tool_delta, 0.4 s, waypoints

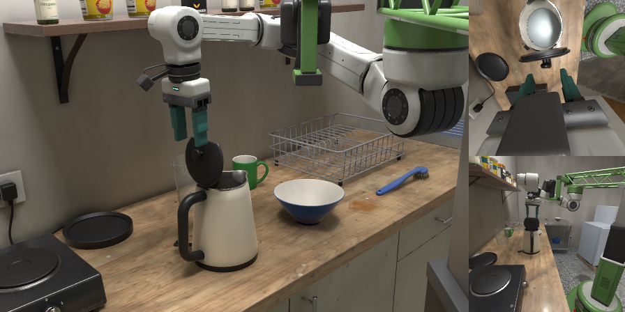R -99 285 984, 3 100 4, 73 1 -68, 52. Camera 603, -1 32 95, 100 3 0

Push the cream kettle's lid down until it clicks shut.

R563500544499513500500
